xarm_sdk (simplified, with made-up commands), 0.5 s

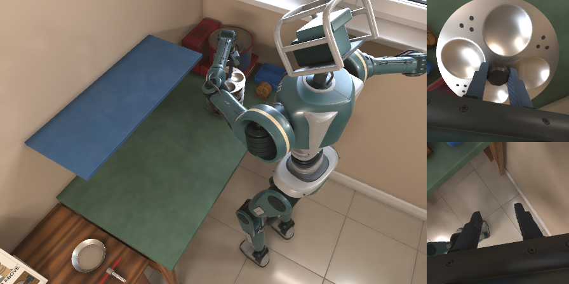R 225 -443 99, 35 -4 -94, -13 -99 -1, 51. L 515 -101 210, -1 1 -100, 52 86 0, 31. Base. Camera -276 743 1242, 43 -41 -80, -70 -72 0
right.set_servo_cartesian([225.4, -442.5, 98.5, -179.4, -20.6, -7.8])
right.set_gripper_position(394)
left.set_servo_cartesian([514.9, -101.1, 209.6, 179.8, -0.7, 148.8])
left.set_gripper_position(236)
base.move(0.0, 0.0, 0.0)

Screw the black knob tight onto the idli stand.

right.set_servo_cartesian([225.9, -442.8, 98.3, -179.4, -20.6, -7.8])
left.set_servo_cartesian([515.9, -101.5, 208.5, 180.3, -0.2, 84.7])
left.set_gripper_position(200)
